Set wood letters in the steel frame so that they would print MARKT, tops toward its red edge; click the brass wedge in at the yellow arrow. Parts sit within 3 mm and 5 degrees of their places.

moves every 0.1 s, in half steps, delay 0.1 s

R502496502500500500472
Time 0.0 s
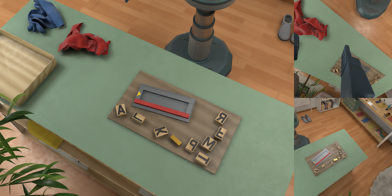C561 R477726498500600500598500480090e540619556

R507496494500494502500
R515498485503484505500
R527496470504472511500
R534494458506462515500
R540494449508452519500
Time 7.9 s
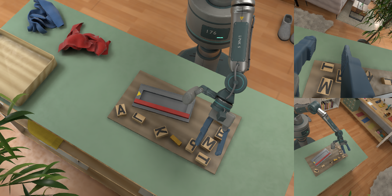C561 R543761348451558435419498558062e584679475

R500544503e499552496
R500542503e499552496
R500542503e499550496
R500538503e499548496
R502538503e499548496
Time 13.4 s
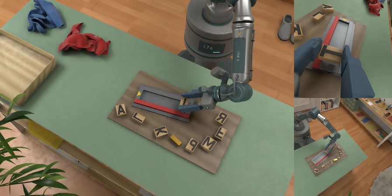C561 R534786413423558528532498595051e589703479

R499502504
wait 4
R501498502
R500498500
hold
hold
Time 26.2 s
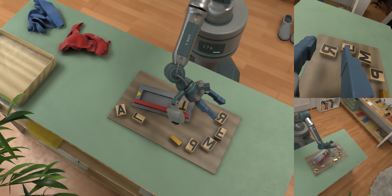C561 R569785387566557451442498419062e561697492

R521522495
R507512500
hold
hold
hold
hold
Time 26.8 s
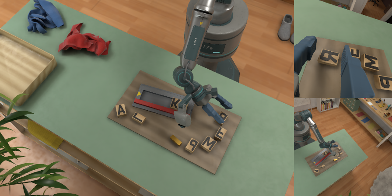C561 R575790385564557449439498421062e564698490

R501510502
R501520502
R501524502
R502520503
R502516506
R502510506
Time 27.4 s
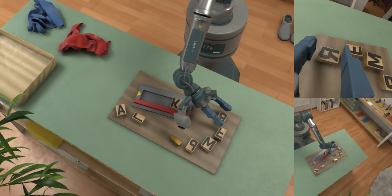C561 R575795385564557449439498421062e563700488

hold
R502498503
R503498500500500500478
hold
R501498502
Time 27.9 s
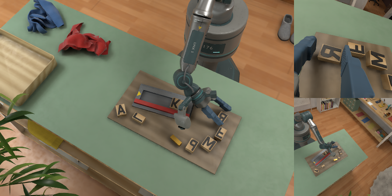C561 R575796385564557449439498421062e563700488

hold
hold
hold
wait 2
R501478502
R498460501501504502500
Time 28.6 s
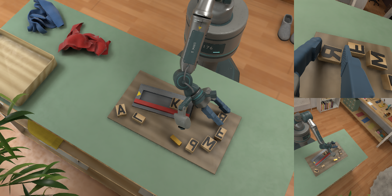C561 R575796385564557449439498421051e563700488

R483448508504520502500
R468452515508538501500
R453460522513552502500
R444470524514562503500
R441476527512566504500
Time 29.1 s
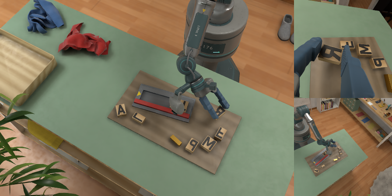C561 R567785388546562436418502443050e567689498

R440482530511568504500
R441486531510568507500
R440488532509570505500
R441490535507570505500
R443492536506568506500
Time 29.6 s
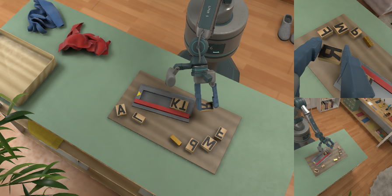C561 R551781396500568427400502502051e576678512

R443496537506568505500
R445498540505570505500
R450498538503570508500
R452496539502570508500
R453498538502570506500
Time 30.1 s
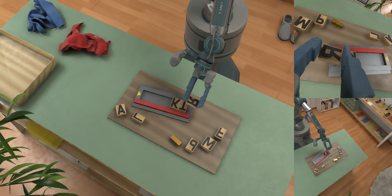C561 R536780405455570444420496560051e582676515

R456500537501568507500
R459502533500568508500
R462502532500568510500
R463506530499570511500
R466510530497568512500
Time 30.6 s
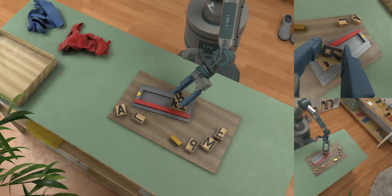C561 R525781414427566482470493595051e585681504

R471512525497564512500
R475512521497558510500
R480516518498550508500
R483518514499540508500
R488518510497528507500
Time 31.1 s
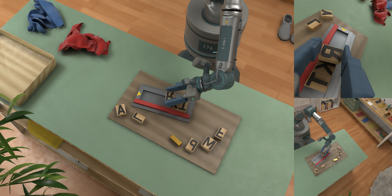C561 R518785420423559522524495597051e582695488

R491516506497518505500
R497508505
hold
hold
hold
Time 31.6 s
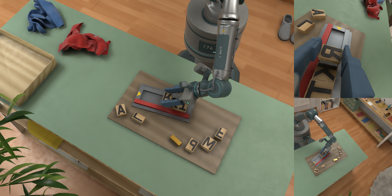C561 R517788421424557530534497594051e580701482

hold
hold
R498498501
hold
R499498503
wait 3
R503508501
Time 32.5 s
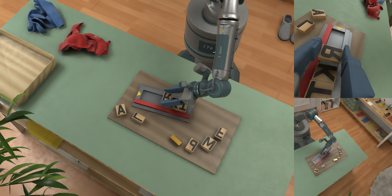C561 R516788421424557529534497594051e580701482

R503518501
R502522499
R502518499
R503514501
R503512501
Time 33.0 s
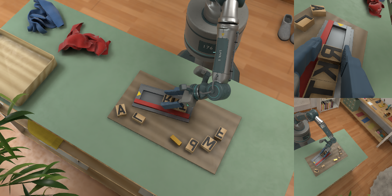C561 R517792420424557530534497594050e580703480

R503508501
R503506501
hold
hold
R501500502499500498511
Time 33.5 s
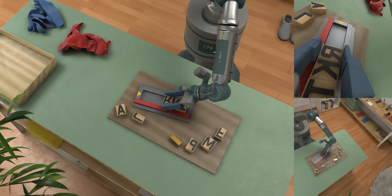C561 R517794420423557529534498594051e580704480

hold
hold
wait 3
R501482502
R497464503
R479450501500494500500
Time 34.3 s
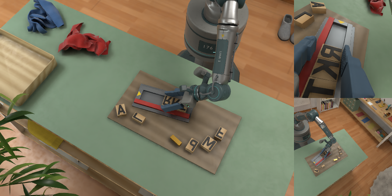C561 R517794420424558529534497594062e580703480

R454450497500486500500
R423460492500478500500
R404472487501474502500
R393482486500470502500
R393490485500468500500
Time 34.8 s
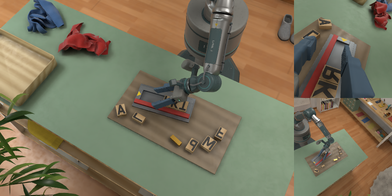C561 R503783418421558519521497598062e575698486

R395496485498468500500
R396502485498470502500
R401508485498472502500
R410514484500472502500
R429518487500476502500
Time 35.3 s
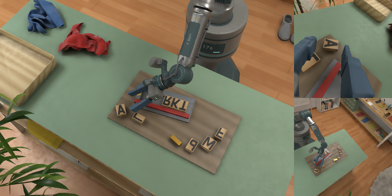C561 R478783414418558499497497600062e562697491

R447520492498482500500
R466520495498490500500
R482520497500494502500
R496512499
hold
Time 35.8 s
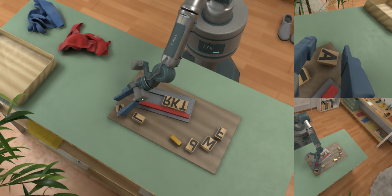C561 R462789412420558486481497598062e555701491

hold
hold
hold
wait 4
R504508501
R504518501
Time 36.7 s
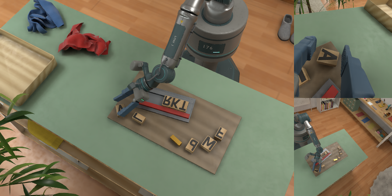C561 R462790412419557485480497598062e554701491

R504524499
R502520498
R502514498
R502508498
hold
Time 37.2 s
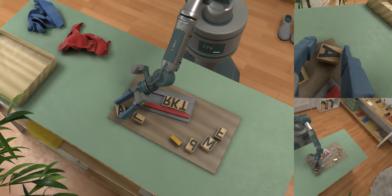C561 R462796411419557486480497598062e553704489

hold
R502496502500500500478
hold
hold
hold
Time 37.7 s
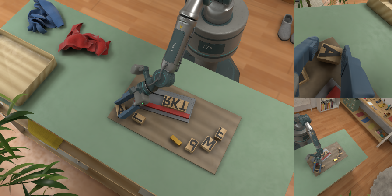C561 R462796411419557486480497598057e553705488

hold
hold
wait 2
R502478500
R504460501500496500500
R512446503501480496500
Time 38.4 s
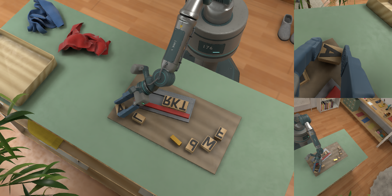C561 R462794410419557485480497598050e554704489

R518444502504462493500
R525452501504446493500
R530466499503438493500
R537478498502432492500
R538480496498432492500
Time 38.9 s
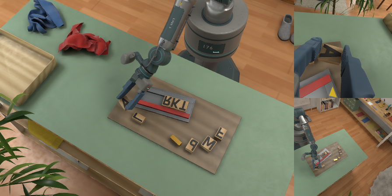C561 R467783410435562456441496581050e555691502

R541486498496432492500
R544490497496430493500
R548494497496430495500
R549496498495430496500
R549496497496430495500
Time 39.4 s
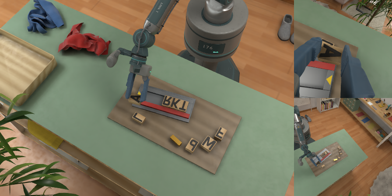C561 R478780409477564427405501531050e550687513

R548496495495430495500
R550500497493430495500
R550502497492430496500
R550502499492432499500
R553504502494432501500
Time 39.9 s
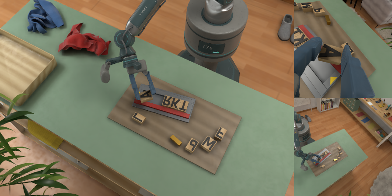C561 R491781408527560425405504469050e539695512

R554506503494430500500
R553508503493430501500
R549510503494434501500
R547510505496440502500
R539514506496450501500
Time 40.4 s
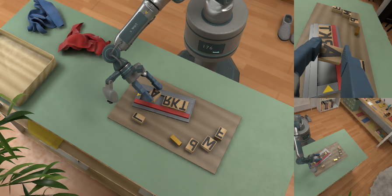C561 R503783409565558451440500420050e529712502

R533516507497460502500
R523516505498472501500
R518514505498482501500
R510510503
hold
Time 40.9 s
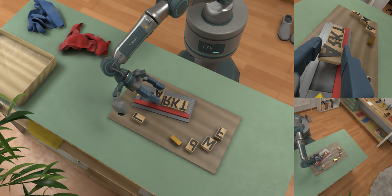C561 R510787410576558470465497406050e526725494

R503496501500500500500
hold
hold
R503508503
R505518502
R504522501
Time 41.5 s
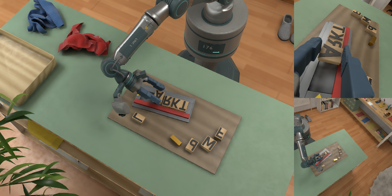C561 R510789410576558470465497406050e526725493

R504518501501500502500
R503516501
R503512501
R504508501
R505504502
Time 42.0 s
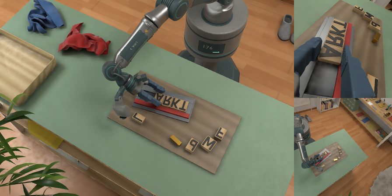C561 R510794410576558470465498406050e526727493

R505500502
hold
hold
R503500501500500500512
hold
hold
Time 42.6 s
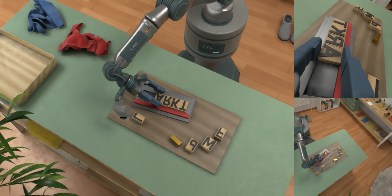C561 R510795409576558470465498406057e526727493

hold
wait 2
R503480501
R506462498
R519448482498504501500
R536452464500506500500
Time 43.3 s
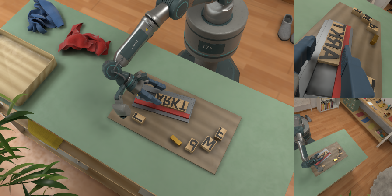C561 R511791409576558470465498406063e527726493

R553460442500510500500
R566474427500514500500
R573482420500516500500
R574488419500514500500
R572492419498514501500
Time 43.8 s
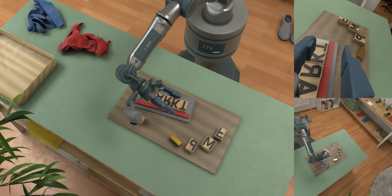C561 R524783393573558463456498410063e536720489

R573496418497516499500
R573500420499516498500
R573506422500516500500
R569510425498516501500
R563512432498514501500
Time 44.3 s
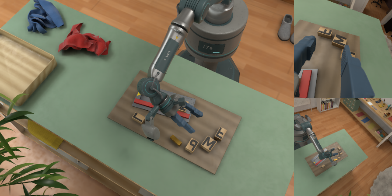C561 R545783370567558453444498417063e546720481

R552516445499512498500
R540520456499510498500
R525520474
R516520488498504501500
R505512496
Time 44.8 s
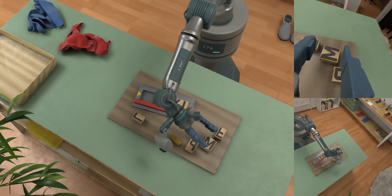C561 R555788358563557448438498422063e553724475

hold
R501496502
hold
R503498503
R503508503
R501520502
R503526503
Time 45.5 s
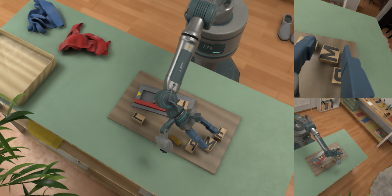C561 R556791357562557447437498423063e554724474

R503522503
R504514505
R505510506
hold
hold
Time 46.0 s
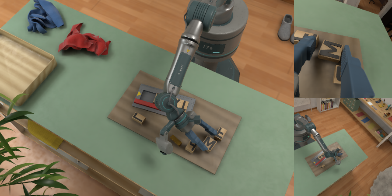C561 R556796358563557447437498423063e553726474

hold
R501498502500500500477
hold
hold
hold
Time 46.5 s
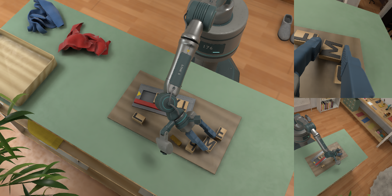C561 R556796358563557447437498423051e553726474

hold
hold
R503478503
R499460506500502500500
R486448514505518496500
R469450525511536491500
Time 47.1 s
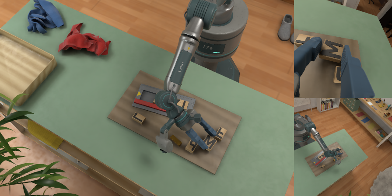C561 R556793358562557447436498423050e554724475

R454456539513552491500
R449468548515560492500
R446476552512566494500
R446482555512566495500
R444484560511568498500
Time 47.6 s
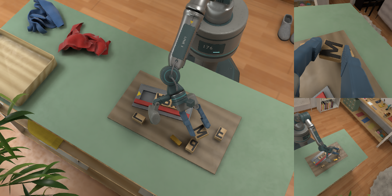C561 R542783369533559427406511467050e558701490

R445486561510568500500
R448488563510568503500
R448490566508568504500
R448490567507568505500
R448494567506568507500
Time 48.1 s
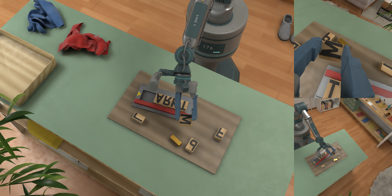C561 R529780384491565424403512522050e568685505

R452498566507568506500
R456502569506568506500
R456504569506568508500
R457500565507568510500
R460502563506570508500
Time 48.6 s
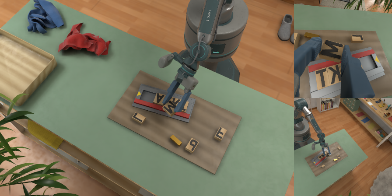C561 R515780403443566451438505579050e576680508

R462504561506570509500
R465506556506568510500
R468508554505566510500
R472510549504564511500
R475512544503560510500
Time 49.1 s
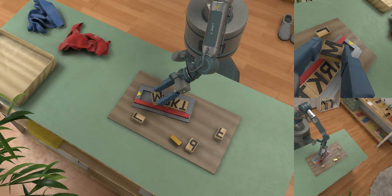C561 R505782419422562498495498600050e577687498

R478514534502550508500
R483516526501540506500
R489516518501528506500
R495516512501518504500
R498510507
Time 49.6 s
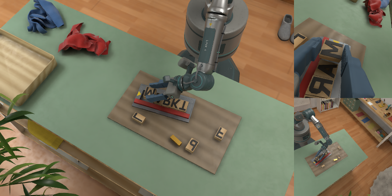C561 R500786426423557529533497594050e573698487

hold
hold
hold
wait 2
R500498500
hold
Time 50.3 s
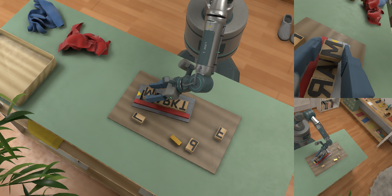C561 R500788427424557530535497594050e572699485

hold
hold
R503506501
R503516501
R503522501
R503518501
